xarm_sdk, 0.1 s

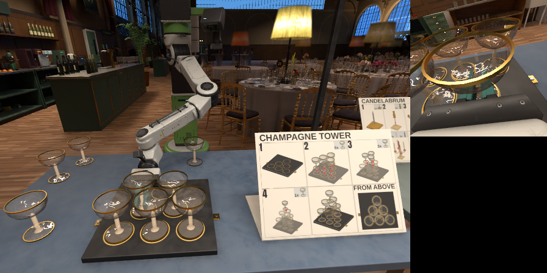R 1020 -94 56, 94 0 -34, 0 -100 0, 15. Base. Camera 1528 78 487, -92 5 -38, 6 100 -1
arm.set_servo_cartesian([1020.3, -94.4, 56.3, 179.2, -70.0, 0.7])
arm.set_gripper_position(140)
base.move(0.0, 0.0, 0.0)

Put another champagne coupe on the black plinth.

arm.set_servo_cartesian([1020.3, -94.1, 52.5, 179.4, -70.0, 0.6])
arm.set_gripper_position(285)
base.move(0.1, -0.1, 0.0)
